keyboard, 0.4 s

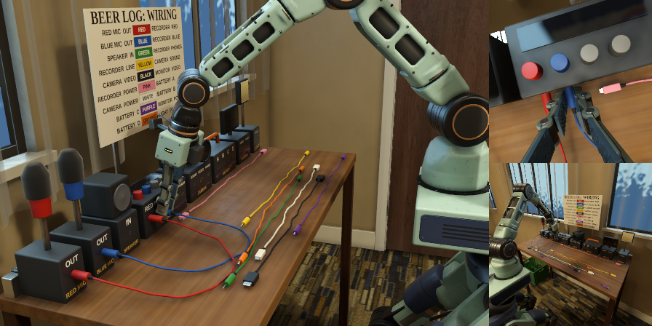R -190 417 1021, -29 95 12, 37 0 93, 14. Base. Camera 480, -1 30 95, 100 3 0

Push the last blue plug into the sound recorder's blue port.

> d10 s4 l1 x14
